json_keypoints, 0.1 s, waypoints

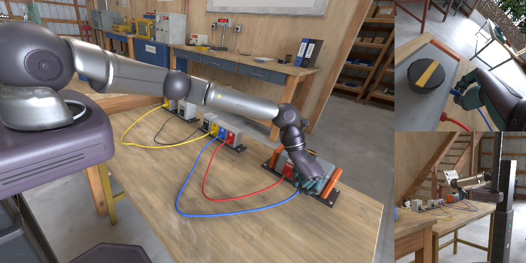R 587 -373 45, 3 -1 -100, -7 -100 1, 8, tips 15 33 125, 24 56 126, 7 55 126, -10 43 55, -22 41 50. Base. Camera 32 -432 460, 62 60 -49, 73 -68 9
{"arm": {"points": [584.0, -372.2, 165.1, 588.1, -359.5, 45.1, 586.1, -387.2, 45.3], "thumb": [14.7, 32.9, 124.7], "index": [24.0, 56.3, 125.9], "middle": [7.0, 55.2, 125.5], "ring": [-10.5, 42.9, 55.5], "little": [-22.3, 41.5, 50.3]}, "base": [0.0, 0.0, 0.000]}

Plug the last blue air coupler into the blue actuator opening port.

{"arm": {"points": [586.6, -370.8, 165.3, 591.7, -361.8, 45.3, 590.5, -381.7, 45.4], "thumb": [19.7, 69.9, 107.7], "index": [20.0, 37.3, 117.9], "middle": [5.0, 38.2, 116.5], "ring": [-9.8, 42.6, 55.7], "little": [-21.9, 41.5, 50.4]}, "base": [0.1, -0.2, 0.000]}
